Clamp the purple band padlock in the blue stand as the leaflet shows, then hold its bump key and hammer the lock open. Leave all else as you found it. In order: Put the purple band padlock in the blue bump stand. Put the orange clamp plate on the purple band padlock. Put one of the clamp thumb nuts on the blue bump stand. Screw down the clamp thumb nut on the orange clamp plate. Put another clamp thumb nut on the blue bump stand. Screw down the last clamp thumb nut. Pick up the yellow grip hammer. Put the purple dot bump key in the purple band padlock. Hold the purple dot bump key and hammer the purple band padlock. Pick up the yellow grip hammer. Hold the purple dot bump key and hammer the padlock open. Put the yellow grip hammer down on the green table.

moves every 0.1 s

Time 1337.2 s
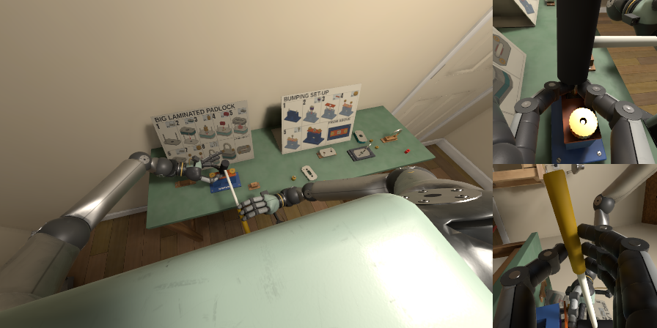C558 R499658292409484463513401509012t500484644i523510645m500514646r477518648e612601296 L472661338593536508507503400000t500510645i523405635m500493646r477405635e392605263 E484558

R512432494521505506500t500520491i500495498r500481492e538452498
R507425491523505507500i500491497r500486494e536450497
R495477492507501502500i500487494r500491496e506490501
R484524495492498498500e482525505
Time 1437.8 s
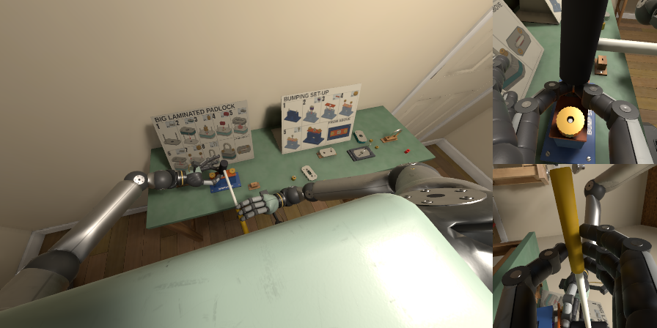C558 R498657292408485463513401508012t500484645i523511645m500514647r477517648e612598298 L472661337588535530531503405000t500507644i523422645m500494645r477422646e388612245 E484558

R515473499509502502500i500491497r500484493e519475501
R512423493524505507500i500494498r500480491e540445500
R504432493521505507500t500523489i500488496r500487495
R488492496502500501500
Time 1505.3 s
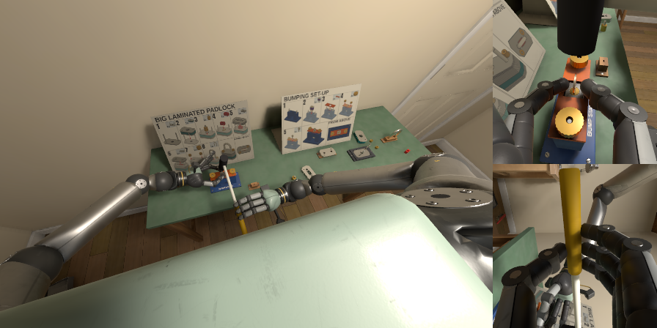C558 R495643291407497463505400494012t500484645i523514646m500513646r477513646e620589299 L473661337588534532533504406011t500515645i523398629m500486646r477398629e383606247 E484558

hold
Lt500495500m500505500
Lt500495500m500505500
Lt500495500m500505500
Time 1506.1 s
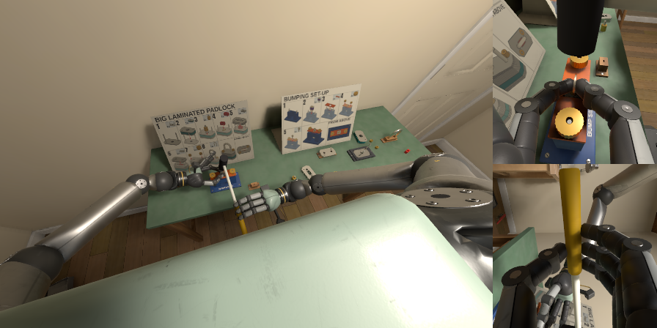C558 R495643291407497463505400494012t500484645i523514646m500513646r477513646e620589299 L473661337588534532533504406000t500508644i523401632m500494646r477400631e383606247 E484558

Lt500481489i500506505r500506505
Lt500481489i500506505r500506505
Li500507505r500507505
Li500507504r500507505
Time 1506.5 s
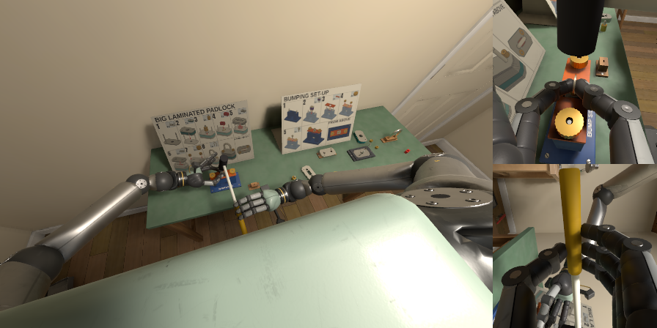C558 R495643291407497463505400494012t500484645i523514646m500513646r477513646e620589299 L473661337588534532533504406000t500507644i523408638m500494645r477407638e383606247 E484558

L499499498500501500500
L499499498500502500500i500506503r500504502
Li500507504r500502501
Li500507504r500502501
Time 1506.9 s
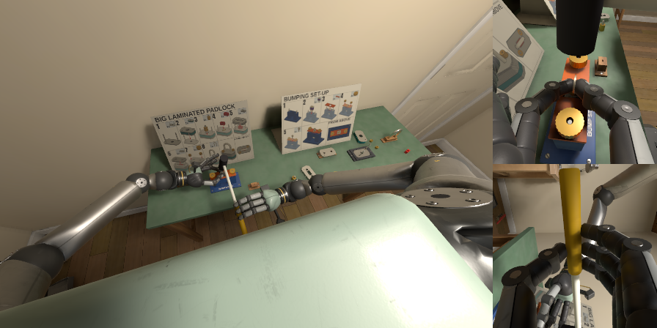C558 R495643291407497463505400494012t500484645i523514646m500513646r477513646e620589299 L473661337589534531532504405000t500507644i523416642m500494645r477414641e383605248 E484558

Li500506503r500504502
hold
hold
L500497499i500502501r500503502
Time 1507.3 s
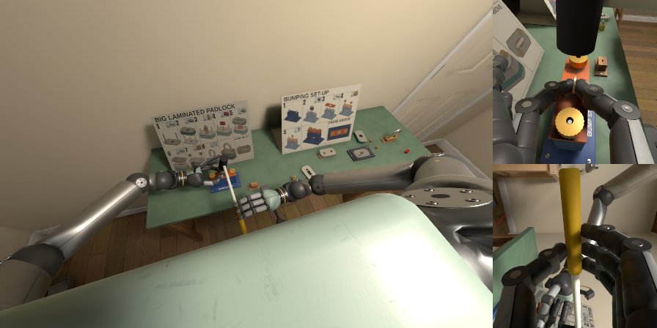C558 R495643290407497463505400494012t500484645i523514646m500513646r477513646e620589299 L473661337589534531532504405000t500507644i523421645m500494645r477417643e383605248 E484558

L500496499
hold
Lr500500499
L499497498
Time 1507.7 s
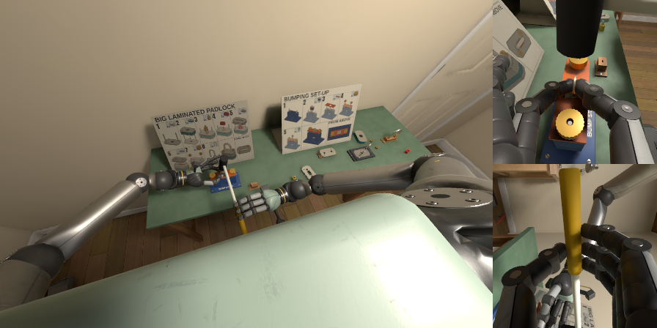C558 R496643290407497463505400494012t500484645i523514646m500513646r477513646e620589299 L473661337589534531532504405000t500507644i523423645m500494645r477419644e383605248 E484558

Lr500500499
Lr500503501
hold
L499497498
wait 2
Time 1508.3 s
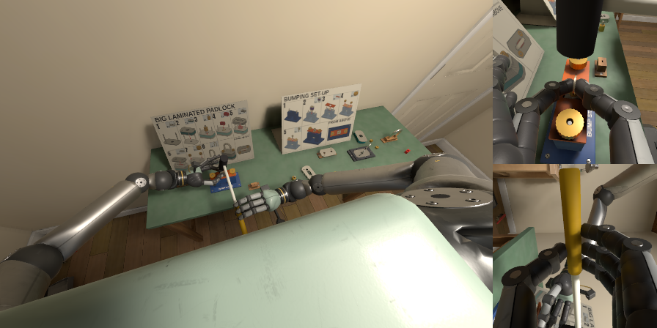C558 R496643290407497463505400494012t500484645i523514646m500513646r477513646e620589299 L473660337589534531532504405000t500507644i523423645m500494646r477422645e383605248 E484558

hold
L500499499
L500500499
L499500498
hold
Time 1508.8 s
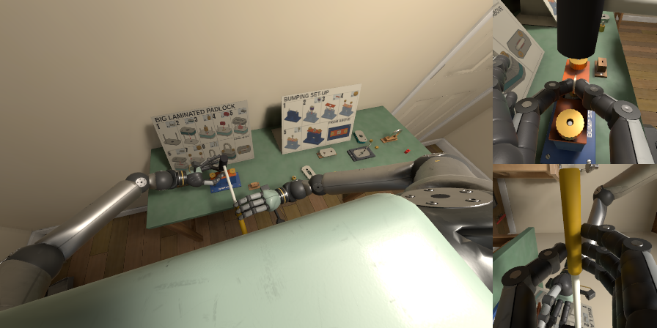C558 R496643291407497463505400494012t500484645i523514646m500513646r477513646e620589299 L473661337589534531531504405000t500507644i523423645m500494645r477422645e383605248 E484558

Rt500522490m500488496
hold
hold
hold
L499500500500507500500
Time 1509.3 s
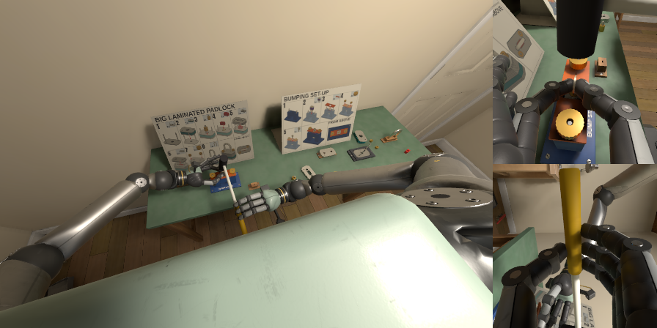C558 R495643291407497463505400494012t500484645i523514646m500513646r477513646e620589299 L473661337589534531532504405000t500507644i523423645m500494645r477422645e383605248 E484558

L499500501500513500500
L499501500500509500500
L500502499500503500500
R500499498
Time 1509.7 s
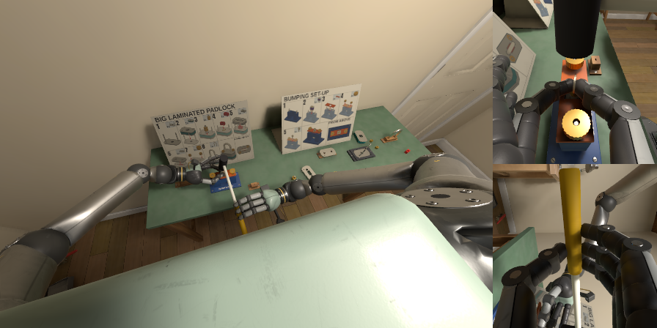C558 R495643291407497463505400494012t500484645i523514646m500513646r477513646e619589299 L473661337592533520520504402000t500507643i523423646m500494645r477422645e385603256 E484558

hold
hold
hold
R498475494510500502500
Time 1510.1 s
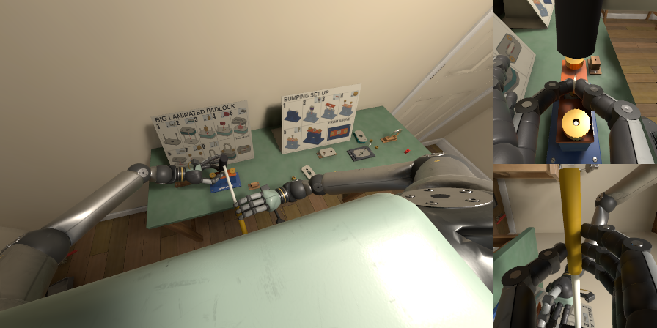C558 R496643291407497463505400494012t500484645i523514646m500513646r477513646e620589299 L473661338592533520520504402000t500507643i523423646m500494645r477422645e385603256 E484558

R495449489520500504500
R489432491525501506500m500488495r500492497 L499501498
R486434495523502507500
R493477497508501503500
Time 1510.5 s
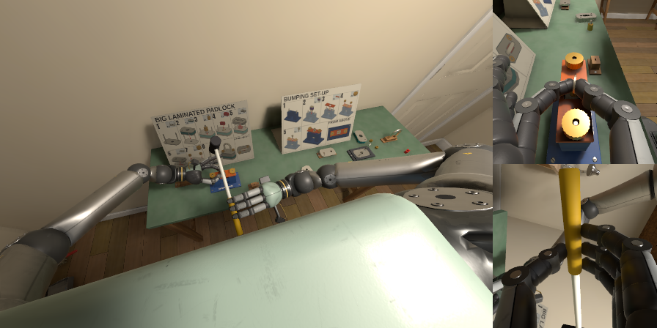C558 R491619288406502465512408463012t500484645i523514646m500513646r477513646e626577298 L473661338592533520520504402000t500507643i523423646m500494645r477422645e385603256 E484558

R502531499490499498500e491514505
R508569504478497493500i500489495r500489496
R510585510473496491500
R511589511472496491500
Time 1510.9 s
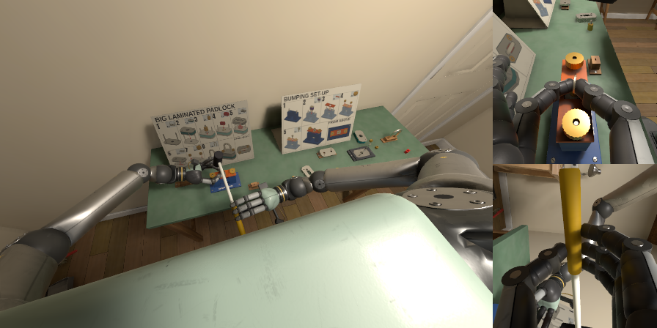C558 R494642290408500461505401489011t500484645i523514645m500513646r477513646e619588300 L473661338592533520520504402000t500507643i523423646m500494645r477422645e385603256 E484558

R512561507480497493500
R515492501503500500500
R518432496522503506500i500495499r500481493
R516415493527504508500i500492498r500485494
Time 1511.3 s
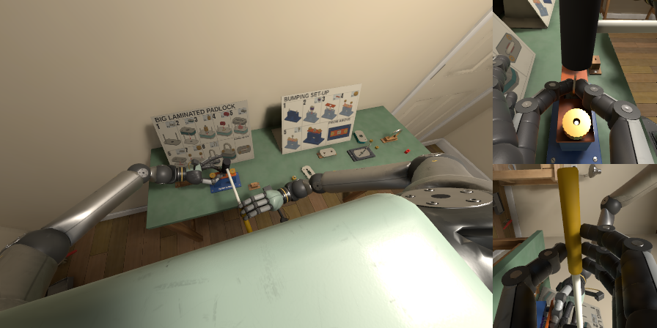C558 R501644291408500461504401491012t500484645i523514645m500513646r477512646e622586298 L473661337592533520520504402000t500507643i523423646m500494645r477422645e385603256 E484558

R498465495511502504500t500522489i500488495r500491496e512480498
R478526500492499498500e477527514
R477537502489498497500
R490514500
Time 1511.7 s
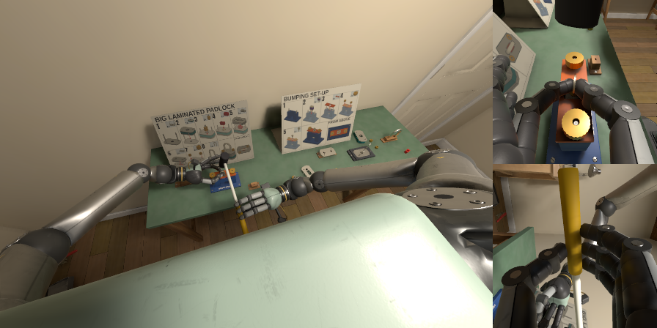C558 R496643291408499461505401489011t500484645i523514645m500513646r477513646e620587300 L473661337592533520520504402000t500507643i523423646m500494645r477422645e385603256 E484558

R499501498
hold
hold
hold
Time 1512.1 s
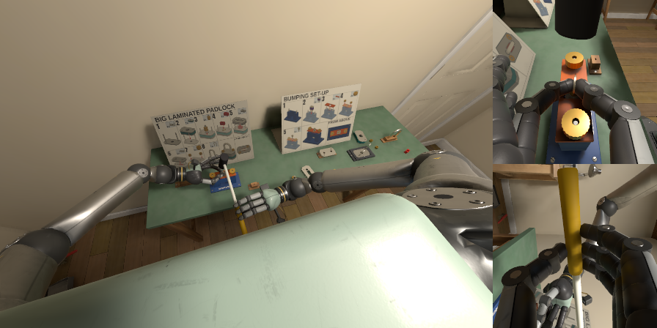C558 R496643291408500461505401490011t500484645i523514645m500513646r477513646e619587301 L472661338592534520520504402000t500507643i523423646m500494645r477422645e384603256 E484558

L499502499
hold
R500500499500500500500 L500502498
hold
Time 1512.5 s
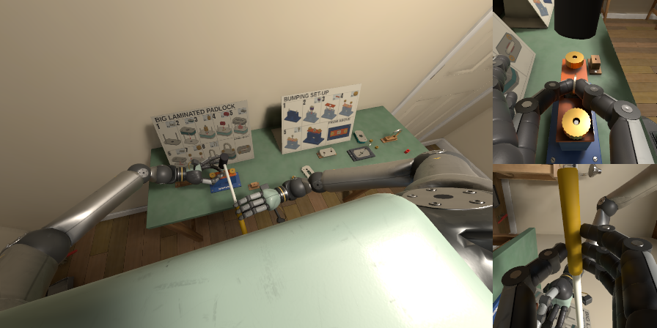C558 R496643291408500461505401490011t500484645i523514645m500513646r477513646e619588301 L473661338592533520520504402000t500507643i523423646m500494645r477422645e385603256 E484558

R499499499
hold
R499495498502500500500
R498476493507500501500
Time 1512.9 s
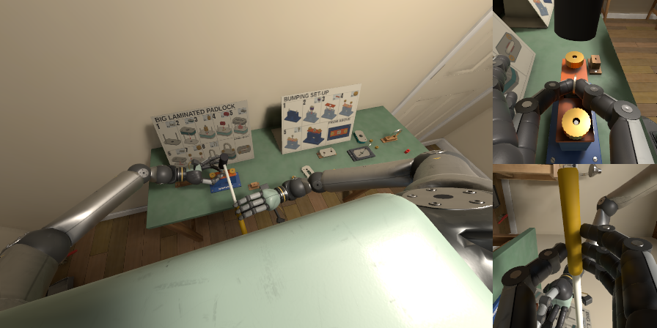C558 R495643290408500461504401489011t500484645i523514645m500513646r477513646e619587301 L473661338592533520520504402000t500507643i523423646m500494645r477422645e385603256 E484558

R495453489513501502500
R489434491519502504500
R486433495521503506500
R492477497508501503500i500489496
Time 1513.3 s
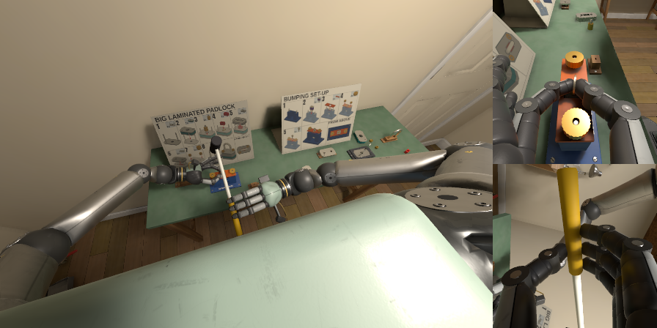C558 R491619288407504464509407465011t500484645i523513645m500513646r477513646e626576299 L473661338592533520520504402000t500507643i523423646m500494645r477422645e385603256 E484558

R502532499491498497500
R508568504478497493500e480530509
R510585509473496491500
R510590511471496491500
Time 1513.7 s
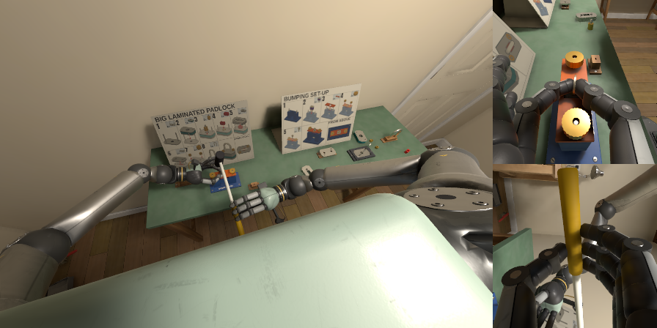C558 R494642290409502459501400491011t500484645i523514645m500513646r477513646e619587302 L473661338592533520520504402000t500507643i523423646m500494645r477422645e385603256 E484558

R512561508480497493500
R516490501504500500500i500492497r500486495
R520433496522503506500t500521490i500496498m500486494r500480492
R519416493527505508500i500493497r500484493
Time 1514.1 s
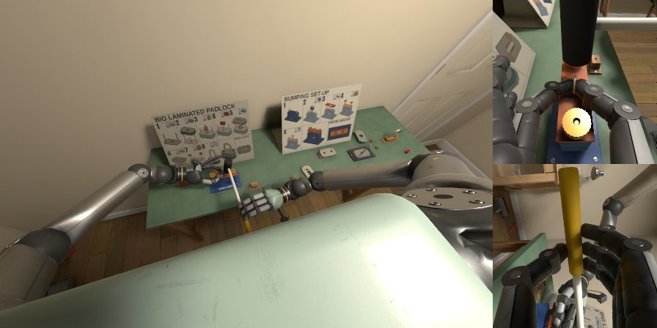C558 R501644291409502459501400493011t500485645i523515646m500514646r477512646e622584299 L473661337592533520520504402000t500507643i523423646m500494645r477422645e385603256 E484558

R498467496511502503500i500487496r500491497
R476524501492499498500e477526515
R476535503488498497500
R489514501
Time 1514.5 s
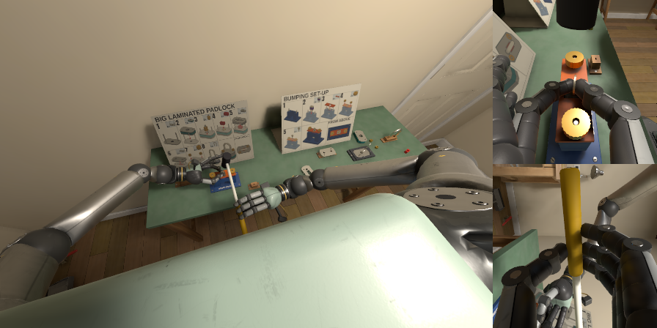C558 R496643291409502459502400492011t500484645i523514646m500514646r477513646e620586301 L473661338592533520520504402000t500507643i523423646m500494645r477422645e385603256 E484558

L499501498
hold
hold
hold
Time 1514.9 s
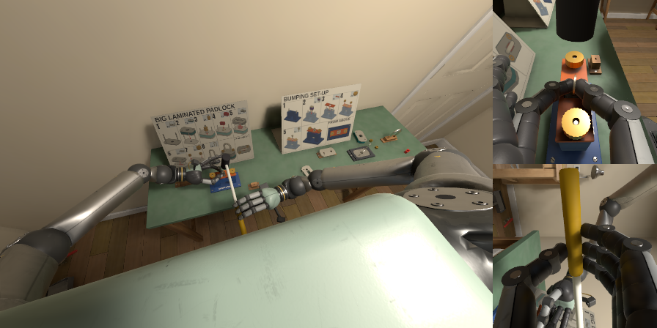C558 R495643291409502459501400492011t500484645i523514646m500514646r477513647e619587302 L472661338592534520520504402000t500507643i523423646m500494645r477422645e385603256 E484558

L499502499500502500500
L499503499500504500500
hold
hold
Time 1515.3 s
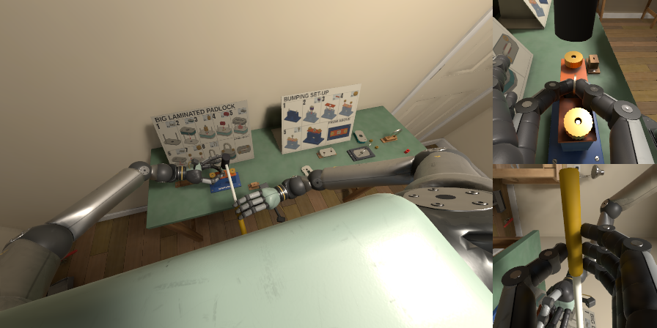C558 R495643291409502459501400492011t500484645i523514646m500514646r477513647e619587302 L473661338593533517516504401000t500507643i523423646m500494645r477422645e386602259 E484558

hold
R509499502
R520499504
R528499506m500487495r500489495
